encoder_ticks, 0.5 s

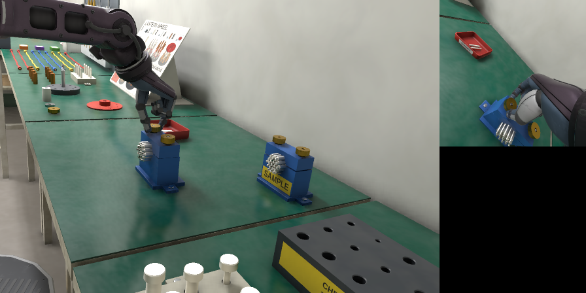R joints 97 61 -100 102 88 -50 9, 533 -207 96, -1 0 -100, 83 56 -1, 8, tips 6 26 103, 14 56 105, 6 36 56, -8 34 50, -18 33 45. Torso joints 564. Base. Camera 576 -932 312, 12 94 -32, 99 -9 11
3153,2739,915,3205,3047,1483,2146,8,6,26,103,14,56,105,6,36,56,-8,34,50,-18,33,45,564,0,0,2048

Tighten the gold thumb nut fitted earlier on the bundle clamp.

3199,2729,866,3280,2848,1432,2519,0,22,67,78,22,15,79,6,37,54,-8,34,48,-18,34,44,561,0,0,2048
